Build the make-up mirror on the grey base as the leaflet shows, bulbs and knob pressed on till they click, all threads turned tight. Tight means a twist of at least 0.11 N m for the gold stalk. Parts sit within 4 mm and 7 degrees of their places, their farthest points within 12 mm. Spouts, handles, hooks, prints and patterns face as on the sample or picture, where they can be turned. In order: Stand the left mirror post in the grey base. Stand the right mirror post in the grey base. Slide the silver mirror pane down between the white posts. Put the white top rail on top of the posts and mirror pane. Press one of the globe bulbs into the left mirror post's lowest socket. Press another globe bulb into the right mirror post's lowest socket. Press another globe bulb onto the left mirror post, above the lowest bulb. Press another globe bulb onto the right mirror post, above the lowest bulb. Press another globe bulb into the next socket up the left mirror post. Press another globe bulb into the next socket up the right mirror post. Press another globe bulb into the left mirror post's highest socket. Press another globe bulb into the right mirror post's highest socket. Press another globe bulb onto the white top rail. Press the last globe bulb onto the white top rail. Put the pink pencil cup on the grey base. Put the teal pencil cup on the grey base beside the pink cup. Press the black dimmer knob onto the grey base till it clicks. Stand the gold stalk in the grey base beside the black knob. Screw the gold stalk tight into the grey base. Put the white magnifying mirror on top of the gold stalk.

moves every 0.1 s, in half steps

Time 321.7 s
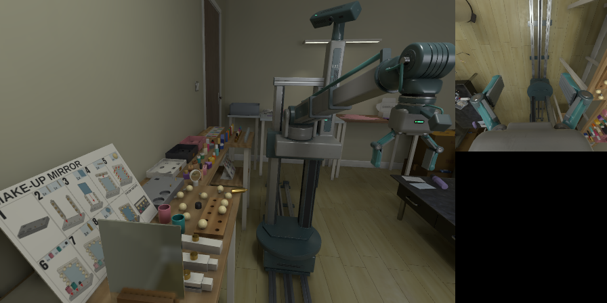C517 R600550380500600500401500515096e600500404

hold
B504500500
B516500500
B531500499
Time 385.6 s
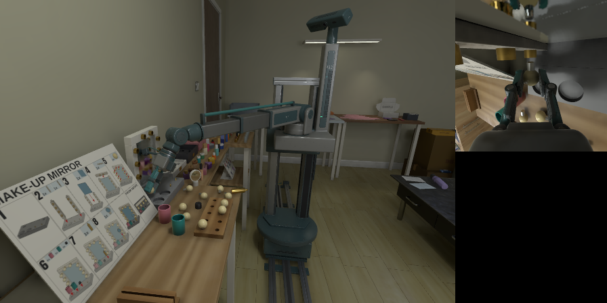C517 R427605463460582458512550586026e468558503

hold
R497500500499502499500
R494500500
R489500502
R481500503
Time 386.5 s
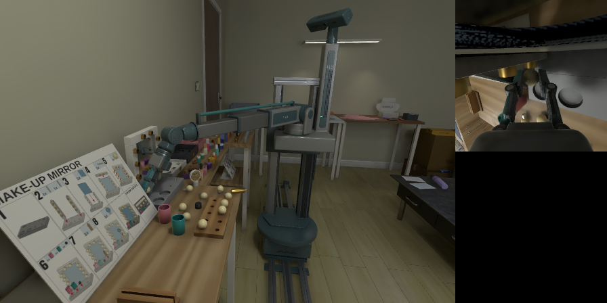C517 R422605463462583458514550586026e463557503

R463494507499500490500
R462496505499500493500
R466498504
hold
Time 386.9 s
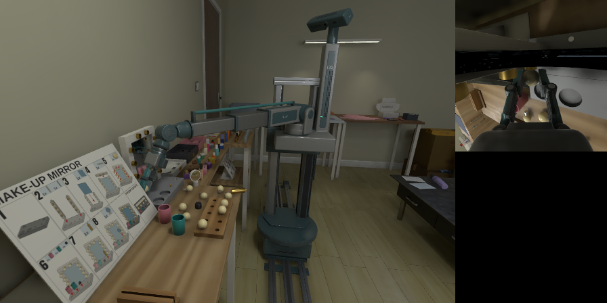C517 R421604463469585457517549585026e457555504

R482502501500504508500
R494504500501504513500
R504506499502504517500
R514508498502502517500
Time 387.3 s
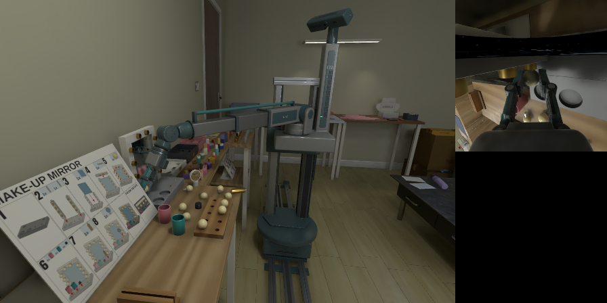C517 R421604463465584457516550585026e460556504

R514508501
hold
R507504502501502501500
hold
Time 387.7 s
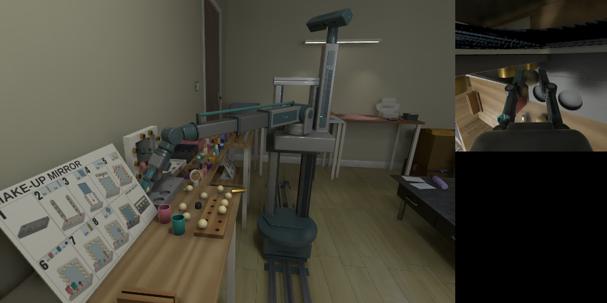C517 R422604463460581458513551585026e464558504

hold
hold
hold
R506502500502500496510
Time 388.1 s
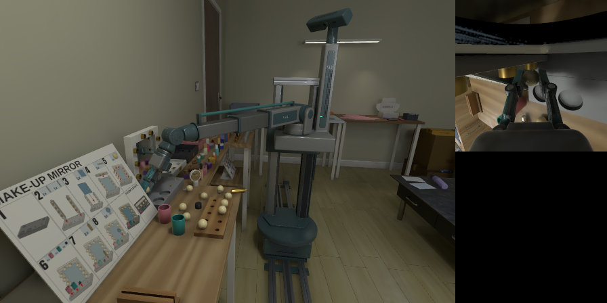C517 R422605463459581458513551585026e464558503

hold
hold
hold
hold
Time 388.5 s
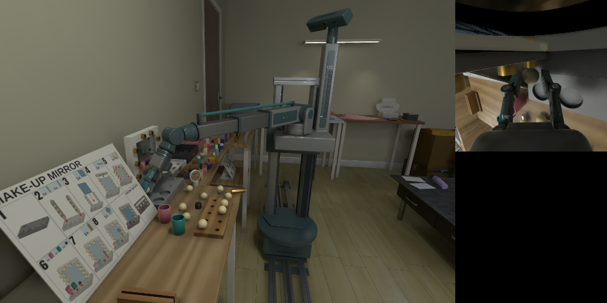C517 R423605463461582459513550586037e464558503

hold
hold
R503492503
R508484509
R518472519
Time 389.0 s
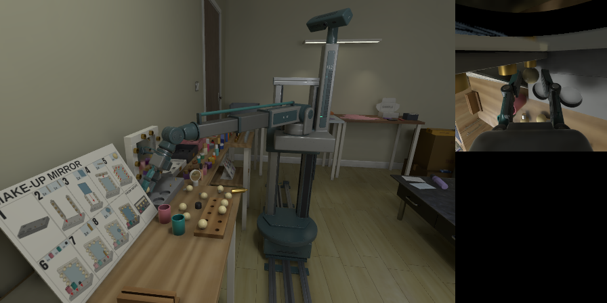C517 R423604464461582459514550586037e465557504

R530464530504500499500
R545472543512496495500
R561492555523494490503
R579512569532490484500
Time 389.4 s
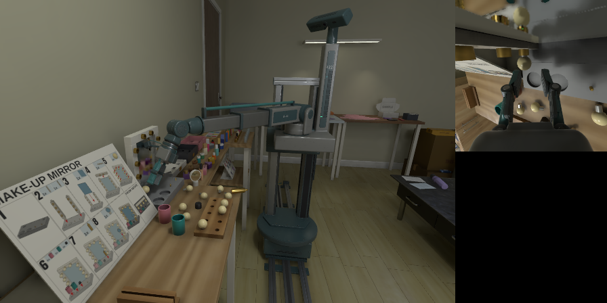C517 R430599470463585463513544589037e470551508

R593524581541488479500
R602528588545486478500
R605530591546486477500
R597528582541488476500
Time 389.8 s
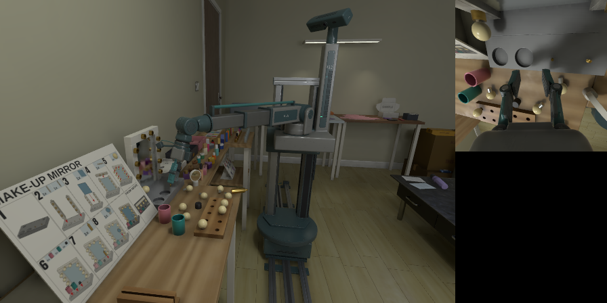C517 R447604484476596483510520597040e479550511

R582524572535490479500
R560518554526492484500
R541514536519494488500
R523508519512496492500
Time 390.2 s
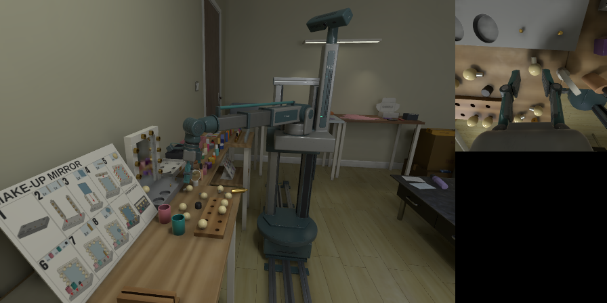C517 R458607495486599498506503600040e484551513

hold
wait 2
R500500500
hold
R500502500500498500500
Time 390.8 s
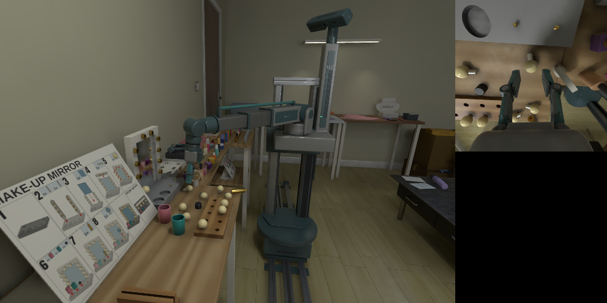C517 R460608496488599501505500600040e485551512

R497508500500492497500
R497520500499486496500
R494538500500484494500
R494552500499484496500
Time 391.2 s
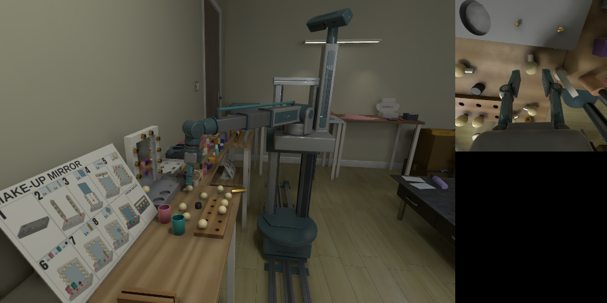C517 R459610496490600500499500600040e483554513

R494554500
R497544500
R499526501
R500512500500500500460
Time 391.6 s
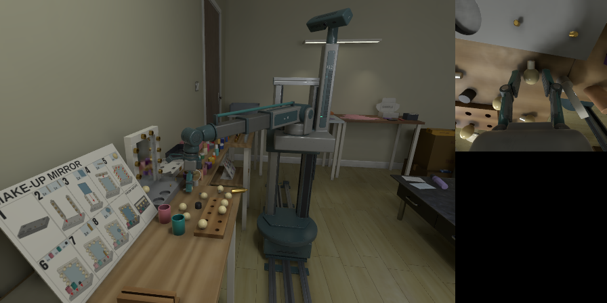C517 R459618496492600499495500600040e482561513

hold
R500500500
hold
hold
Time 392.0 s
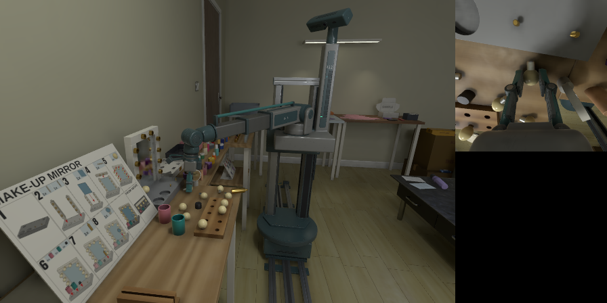C517 R459619496492600499495500600027e482561513

hold
R500496500
R500486500
R499468501501502501500
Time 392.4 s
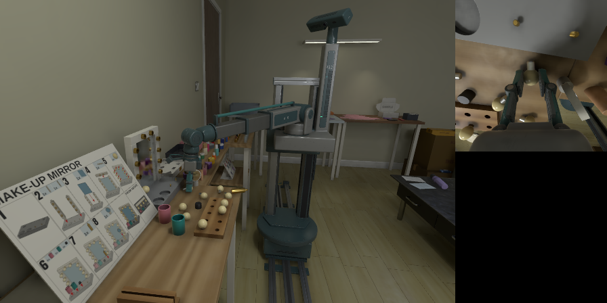C517 R459618496491600499495500600026e482560513

R491446505502506509500
R483430511503512519500
R468422518503522533500
R453430529502528541500
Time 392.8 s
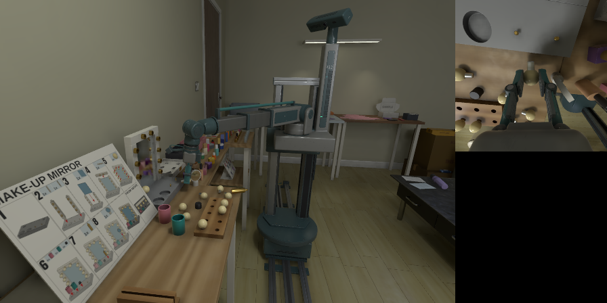C517 R456608497483598501501499600026e484552513

R442452537501526540500
R432478544501520531500
R421506548500512521500
R419520545501508513500
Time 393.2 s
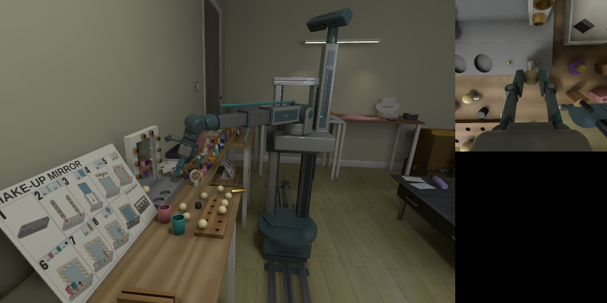C517 R445602504464593506514500599026e484550518

R432520532
R451510518
R474504507
hold
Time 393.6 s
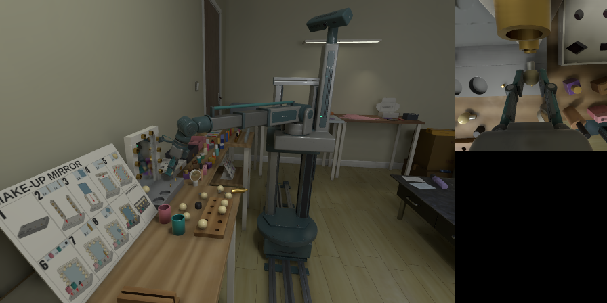C517 R435604509462592506516500599026e477552521

R499500501
hold
hold
R497500500
R494498500499498499500
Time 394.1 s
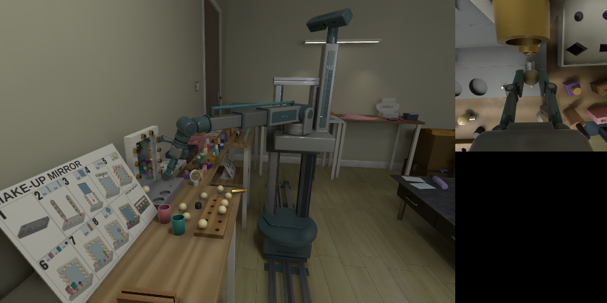C517 R435604509462592506516500599026e476552521

R490498501
R486500502
R483500502
R481500503
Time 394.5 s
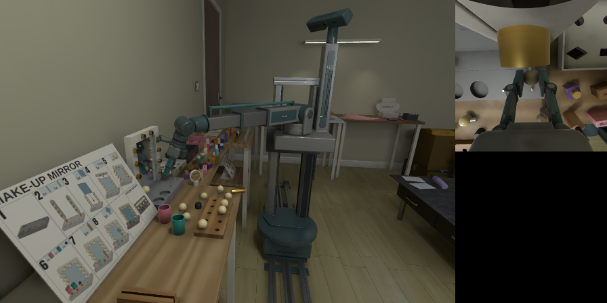C517 R432604509462592506515500599026e474552521

R481498503500500497500
R479496503500500494500
R471496504499500490500
R464494506498500489500
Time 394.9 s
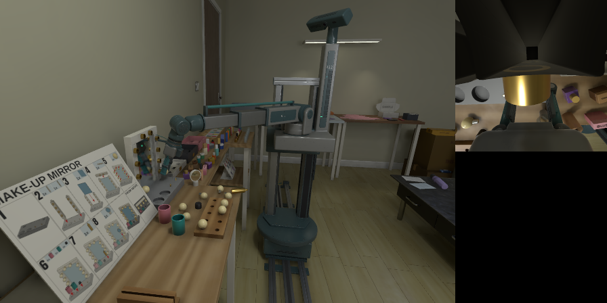C517 R429604509466594505515500599026e469551521

R464492506499500490500
R464496506499500493500
R464496506
R470498503
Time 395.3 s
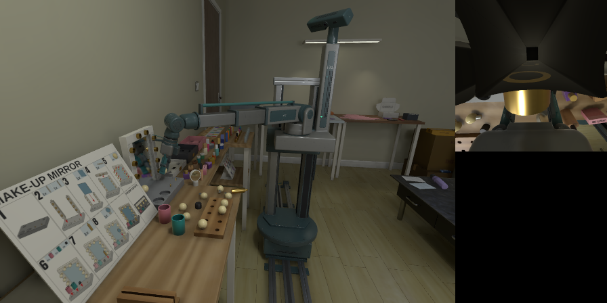C517 R428603510473596504515500599026e463549522

R480500502501500510500
R494504500502500517500
R504506499502500520500
R514508498502500520500
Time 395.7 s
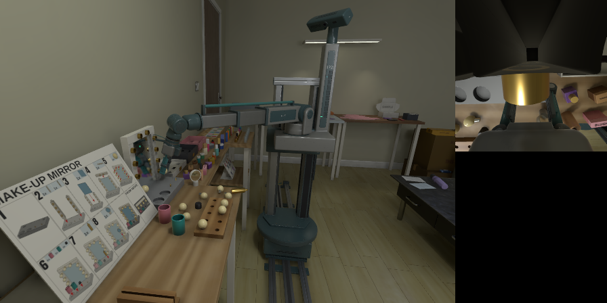C517 R428604510467594505515500599026e466550522

R513506499
hold
R506500500
hold
hold
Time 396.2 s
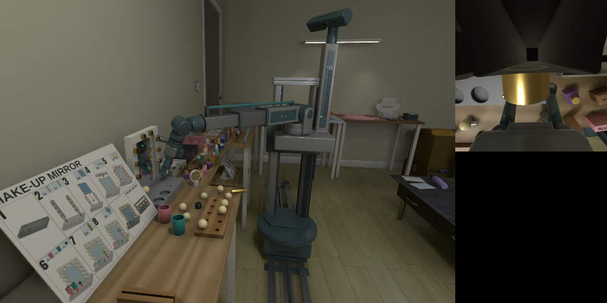C517 R429604510462592505515500599026e471552522

R504500499501500499511
hold
hold
hold
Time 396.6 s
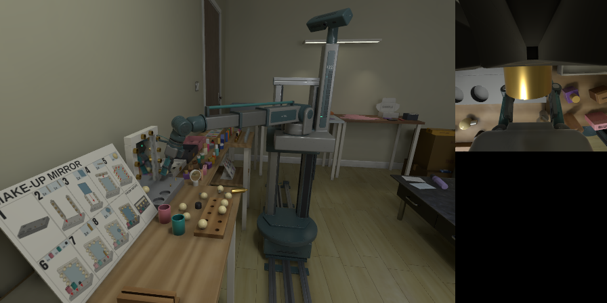C517 R430604509463593506515499599037e471552521

R503494500
R507482499
R516468494
R525458483
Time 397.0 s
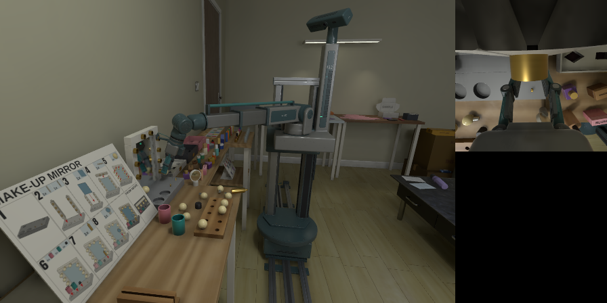C517 R432601509463593506515500599037e472550521

R534464463
R542482437
R548502407499498499500
R558516382
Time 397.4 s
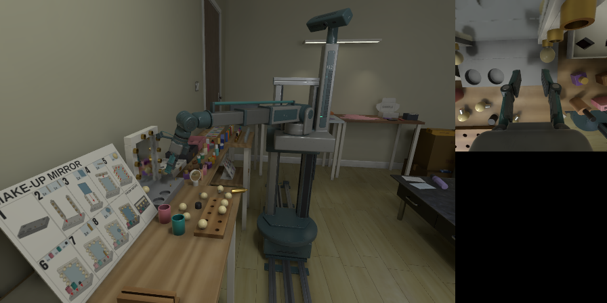C517 R439598497463593505514500599037e478546513

R564522368
R567524363
R568524361
R567524360
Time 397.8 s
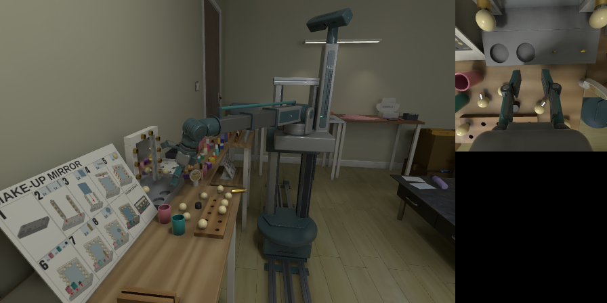C517 R450602474463593505514500599037e486549493

R568524359
R568522359499498499500
R565522367
R559520381
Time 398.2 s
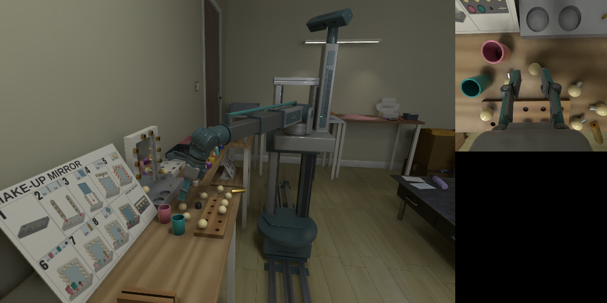C517 R462606451464593505513500599037e496553471

R548516404
R534512431
R520506460
R509504481
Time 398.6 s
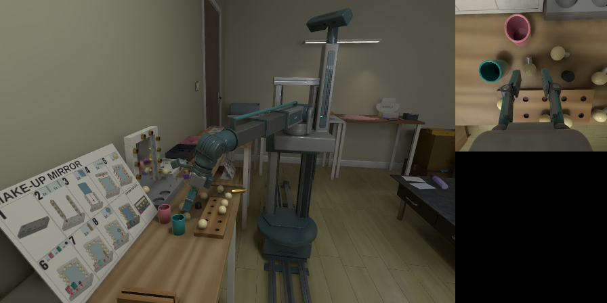C517 R467608439464593505513500599037e501555458

hold
hold
hold
R499508501500496500500
R496518501501492501500
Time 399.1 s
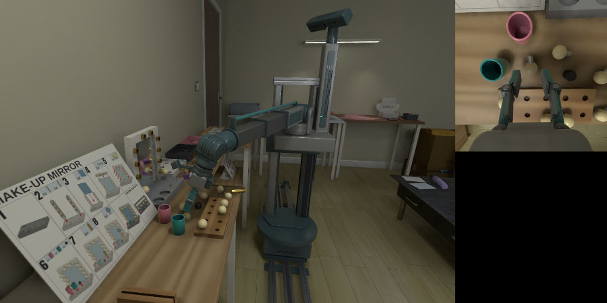C517 R467608439464593504513500599037e501555457

R493538501501490501500
R487550501500492503500
R487552501499494501500
R490544501
